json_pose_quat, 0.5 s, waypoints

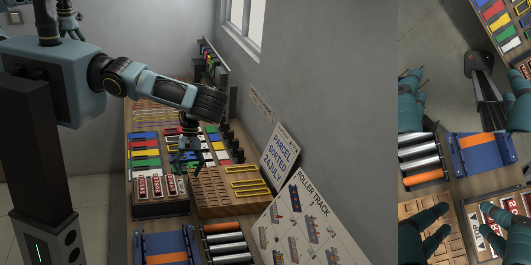R 236 -377 118, -37 -13 -92, -35 94 0, 42, tips 19 -29 131, 19 29 131, -19 29 131, -19 -29 131. L 352 213 462, 0 0 -100, 0 -100 0, 112, tips 19 66 131, 19 -66 131, -19 -66 131, -19 66 131. Base. Camera -768 -871 911, 79 36 -49, 42 -91 2
{"right": {"position": [0.236, -0.377, 0.118], "rotation": [0.198, 0.176, -0.964, 0.034], "gripper": 0.042, "thumb": [0.019, -0.029, 0.131], "index": [0.019, 0.029, 0.131], "middle": [-0.019, 0.029, 0.131], "ring": [-0.019, -0.029, 0.131]}, "left": {"position": [0.352, 0.213, 0.462], "rotation": [0.000, 1.000, 0.001, -0.001], "gripper": 0.112, "thumb": [0.019, 0.066, 0.131], "index": [0.019, -0.066, 0.131], "middle": [-0.019, -0.066, 0.131], "ring": [-0.019, 0.066, 0.131]}, "base": [0.000, 0.000, 0.000]}

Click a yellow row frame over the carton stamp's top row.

{"right": {"position": [0.325, -0.465, 0.073], "rotation": [0.079, -0.203, -0.976, -0.016], "gripper": 0.041}, "left": {"position": [0.352, 0.212, 0.462]}}
